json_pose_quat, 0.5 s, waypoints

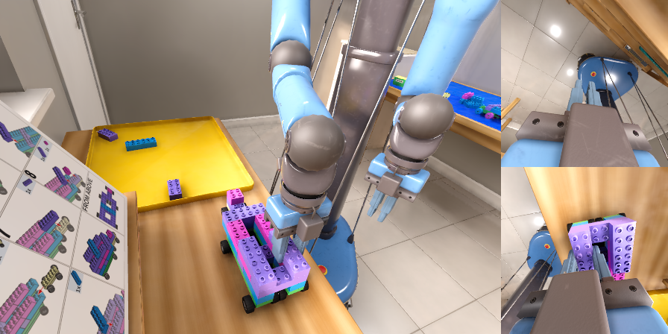R 509 179 85, 0 0 -100, 91 -41 0, 31. L 291 261 93, 0 0 -100, 0 -100 0, 12. Base. Camera 794 314 472, -63 -53 -57, -68 73 7
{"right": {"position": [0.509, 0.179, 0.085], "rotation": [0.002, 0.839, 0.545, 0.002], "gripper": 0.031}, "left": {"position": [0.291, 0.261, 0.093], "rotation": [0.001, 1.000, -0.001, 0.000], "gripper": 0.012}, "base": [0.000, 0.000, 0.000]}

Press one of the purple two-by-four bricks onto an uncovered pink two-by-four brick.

{"right": {"position": [0.509, 0.180, 0.097], "rotation": [0.000, 0.838, 0.545, -0.001], "gripper": 0.046}, "left": {"position": [0.292, 0.261, 0.094]}}
